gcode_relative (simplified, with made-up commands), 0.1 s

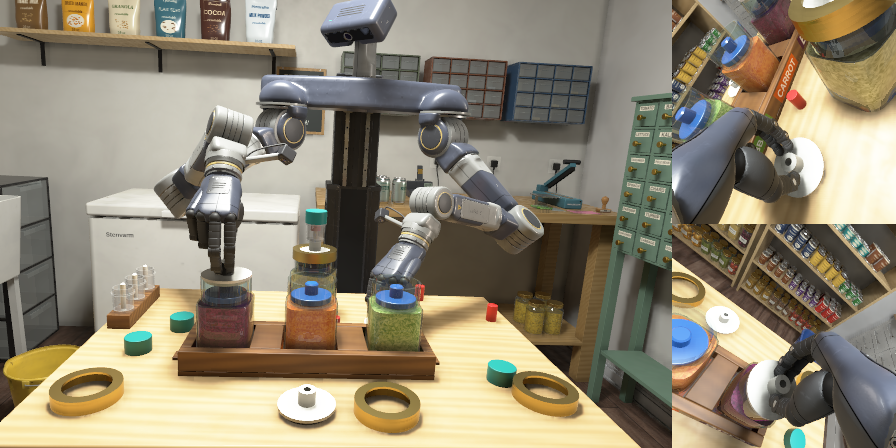R 579 -258 980, 1 0 -100, 100 0 1, 20, tips 15 29 124, 24 64 125, 6 63 125, -10 43 56, -22 42 51. L 451 23 853, 0 0 -100, -71 70 0, 27, tips 15 -26 125, 24 -68 126, 7 -69 125, -10 -40 66, -21 -39 60. Base. Camera 1277 -132 1187, -98 6 -19, 5 100 5

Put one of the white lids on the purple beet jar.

T1 G91 G1 X0.0 Y0.0 Z2.2 A0.0 B0.0 C0.0 S30.6
T1 M100 (thumb) 0.0 -4.3 0.0
T1 M100 (index) 0.0 4.1 0.0
T1 M100 (middle) 0.0 5.3 0.0
T1 M100 (ring) 0.1 -0.9 1.7
T1 M100 (little) 0.3 -1.0 1.0
T2 G91 G1 X0.0 Y0.1 Z-0.5 A0.0 B0.1 C-0.3 S18.8
T2 M100 (thumb) 0.0 -1.7 0.0
T2 M100 (index) 0.0 2.0 0.0
T2 M100 (middle) 0.0 1.6 0.0
